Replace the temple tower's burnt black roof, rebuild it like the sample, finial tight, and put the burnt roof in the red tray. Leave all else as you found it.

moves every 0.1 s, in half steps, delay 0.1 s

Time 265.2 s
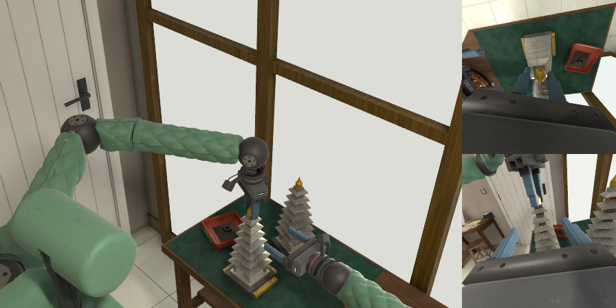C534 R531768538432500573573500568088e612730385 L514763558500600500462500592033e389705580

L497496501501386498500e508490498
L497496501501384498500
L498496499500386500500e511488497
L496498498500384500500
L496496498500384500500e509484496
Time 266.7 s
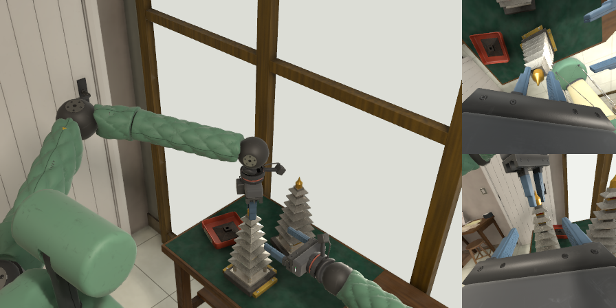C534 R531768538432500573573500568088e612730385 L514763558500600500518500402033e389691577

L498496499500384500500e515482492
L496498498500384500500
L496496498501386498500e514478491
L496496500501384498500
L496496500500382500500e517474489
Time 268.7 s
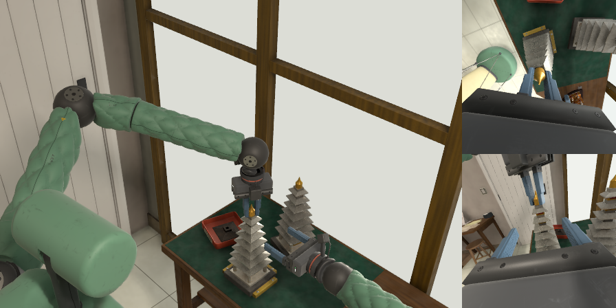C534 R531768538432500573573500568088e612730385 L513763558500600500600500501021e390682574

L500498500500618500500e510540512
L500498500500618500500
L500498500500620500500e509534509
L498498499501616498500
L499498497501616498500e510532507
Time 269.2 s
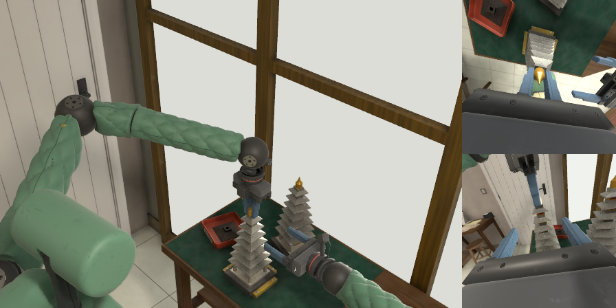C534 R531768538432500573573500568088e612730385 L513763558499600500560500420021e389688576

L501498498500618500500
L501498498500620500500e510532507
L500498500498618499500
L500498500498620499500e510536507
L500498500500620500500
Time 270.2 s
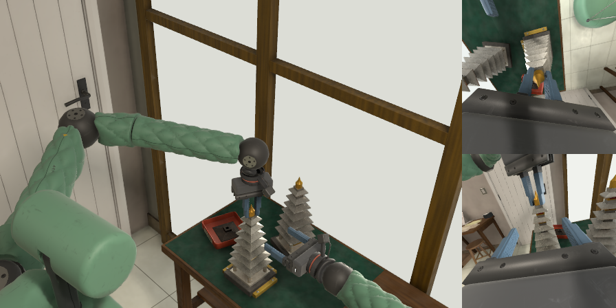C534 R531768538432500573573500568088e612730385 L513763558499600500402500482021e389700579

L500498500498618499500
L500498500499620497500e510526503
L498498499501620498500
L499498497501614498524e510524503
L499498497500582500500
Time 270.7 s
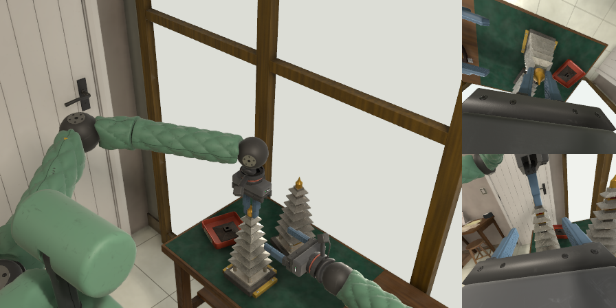C534 R531768538432500573573500568088e612730385 L513763558500600500440500580021e389705580

hold
L496498498500510500500
hold
hold
hold
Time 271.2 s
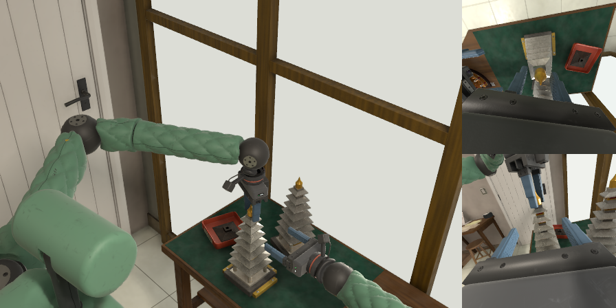C534 R531768538432500574574500568088e612730385 L514763558500600500463500593046e389706580

hold
L498484499
L498468499
L496440498e509480496
L496420498e508466493
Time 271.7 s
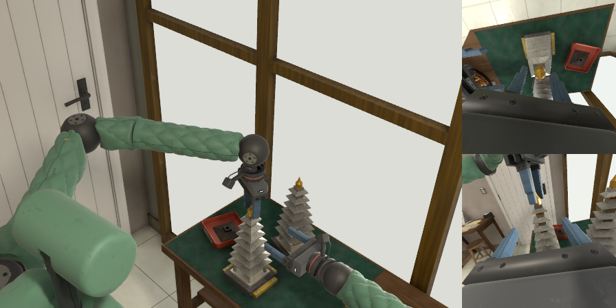C534 R531768538432500573573500568088e612730385 L514760558499600500463500593046e389705580

L496408500e509462491
L497410501e511468492
L498430499e513476493
L498452499e512484495
L496478498
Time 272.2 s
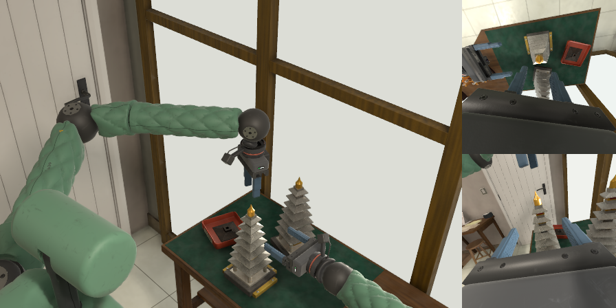C534 R531768538432500573573500568088e612730385 L514739558500600500463500593046e389694578

hold
hold
hold
hold
hold
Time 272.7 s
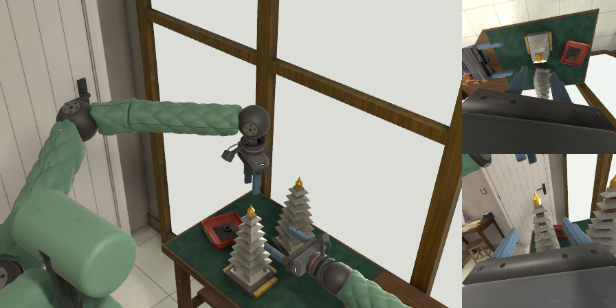C534 R531768538432500573573500568088e612730385 L514738558500600500463500593046e389693578

hold
hold
hold
hold
hold
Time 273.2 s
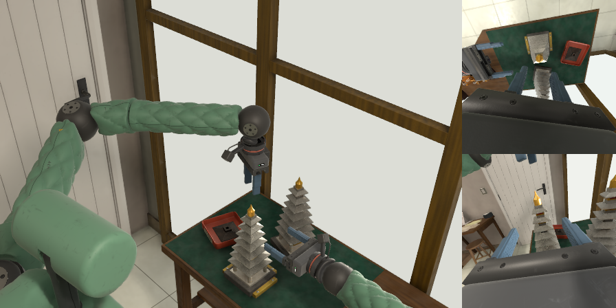C534 R531768538432500573573500568088e612730385 L514738558500600500463500593046e389693578

done
